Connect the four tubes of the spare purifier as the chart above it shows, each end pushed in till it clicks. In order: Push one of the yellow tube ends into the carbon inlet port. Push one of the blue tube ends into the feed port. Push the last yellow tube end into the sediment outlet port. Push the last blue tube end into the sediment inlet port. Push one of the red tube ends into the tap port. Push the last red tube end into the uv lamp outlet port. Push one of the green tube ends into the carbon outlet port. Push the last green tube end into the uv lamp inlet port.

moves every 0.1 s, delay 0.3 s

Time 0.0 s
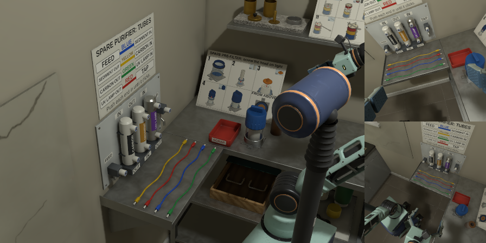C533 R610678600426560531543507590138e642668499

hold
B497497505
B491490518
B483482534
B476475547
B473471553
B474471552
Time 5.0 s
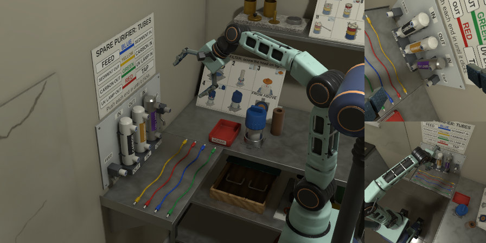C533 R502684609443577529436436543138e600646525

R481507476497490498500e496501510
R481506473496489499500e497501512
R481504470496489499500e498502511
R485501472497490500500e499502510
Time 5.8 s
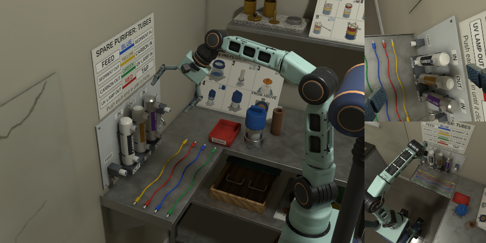C533 R486689587442581507423443527138e597647532

R472523471472488514500e504515553
R475516475470491516500e506520556
R479505478469494517500e509523554
R484494483469497518500e512526551
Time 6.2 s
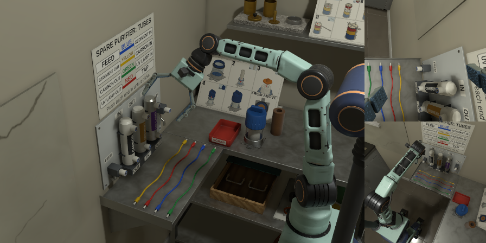C533 R477695574435573478424441527138e598651548

R489485490470500518500e516529549
R494478498471502517500e519533547
R499473505471503517500
R504469512472504516500
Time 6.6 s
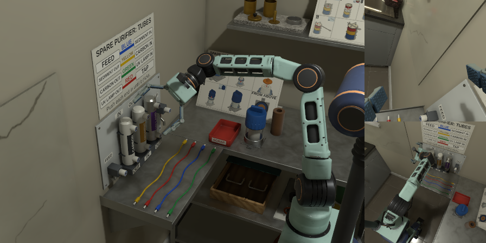C533 R469695566424537447437440549138e603661570

R509466518473505515500
R514465523473505515500e525543534
R518466528472506513500e527547532
R519471527468506507500e528544525
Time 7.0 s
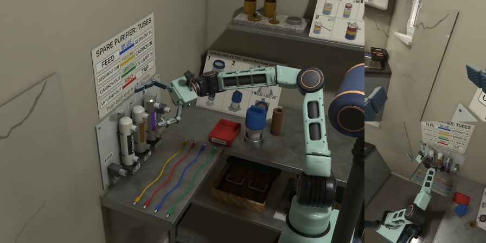C533 R469683569417495445453452575138e612676586

R513488510462502495500e524532515
R499515486458496480500e516514504
R487536471461494471500e508500498
R483541474473498470500e501494496
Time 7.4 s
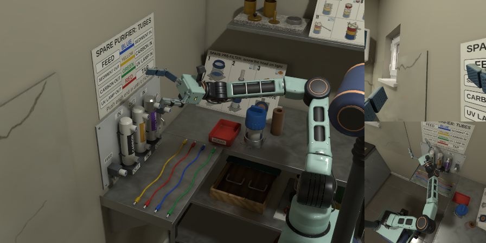C533 R476669580415462463466485593138e624693596

R484534488487503475500e498495498
R487524500497505480500e496498500
R490517504502505483500e495501503
R494513506505504485500e494503503
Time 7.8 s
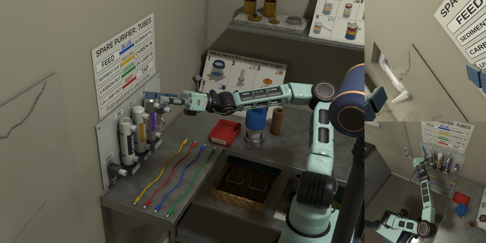C533 R472683570405483475469544584138e625692595

R498511503506502486500e494503503
R501511499506499486500e494502502
R504510495506497486500e494502502
R508509491505495487500e494502502
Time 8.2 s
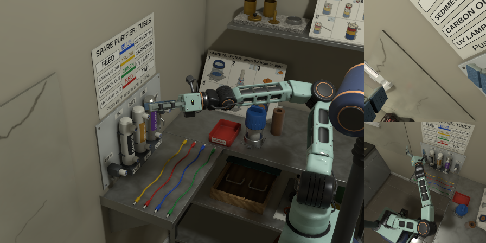C533 R468690572402507481486547587138e623693597

R511508489505494488500e495501502
R513507489505493489500e495501502
R515506491505494489500
R516505496506495490500
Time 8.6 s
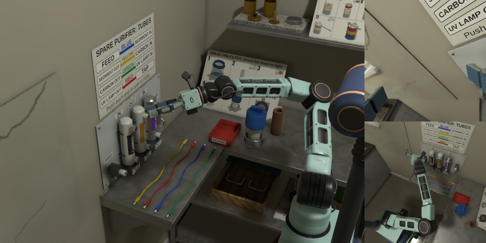C533 R471695569407528477491542590138e621693597

R517504503507496491500
R517503512508498491500
R518503521509502490500
R518502528510505490500
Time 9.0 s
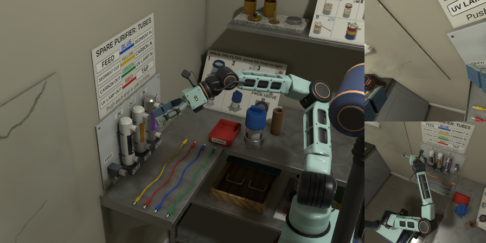C533 R477697566414544473489536593138e620693597

R519500535511508491500e508485489
R519499540511510492500e509486488
R519498540510511492500e508485487
R518496535509510493500e507485487
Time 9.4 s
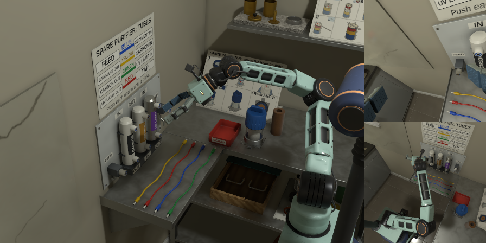C533 R485698576421559483497523597138e624687593

R516495530508509495500e506487489
R514496526507508496500e505489490
R511497521505507496500e503491492
R509497516504506497500e502493494
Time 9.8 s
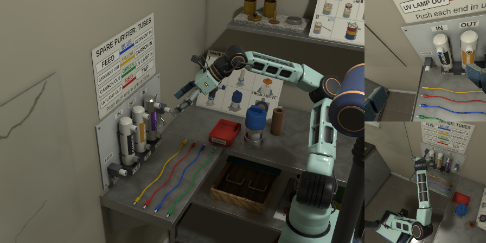C533 R494697592426568504513509599138e627682588

R507498511503504498500
R504499505
hold
hold
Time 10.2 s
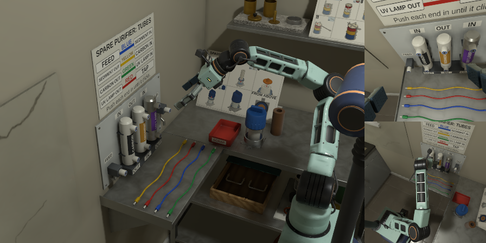C533 R498695601431570515523501597138e629679586

hold
R497505499500498499496
R494513497500495499484
R489524495500491498500
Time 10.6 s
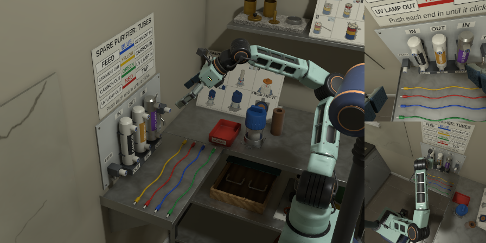C533 R499695602431571516523500597138e629679585

R486533493500487498482
R483539492500484498500
R482541492500483497478
R481542491500483497500
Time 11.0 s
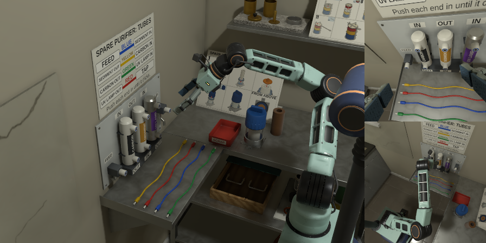C533 R495705599431572507511500599117e625684591

R481542490500483497479
R482542491500483497500
R483542491501484497479
R482543491501484497500
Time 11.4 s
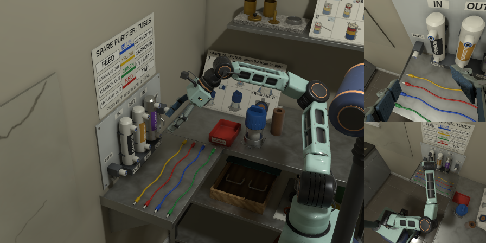C533 R487723596435575490484500599089e616697600

R482542491501483497479
R482542492501483497500
R482541492502484498479
R482541491502484498500
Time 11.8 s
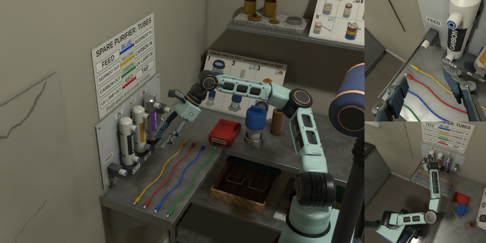C533 R479741592443579475460500592062e603709605

R482541491502484498480
R483540492502484498500
R485536493502486498490
R489527495502490499500
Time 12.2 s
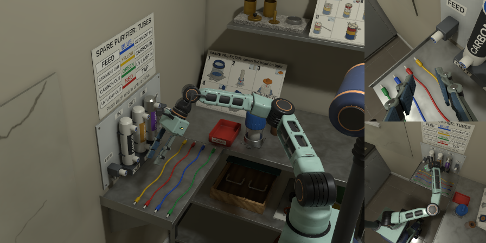C533 R471759588454581464438500579035e589720606

R493517496501494499500
R497507498501497500500
R499502500
hold
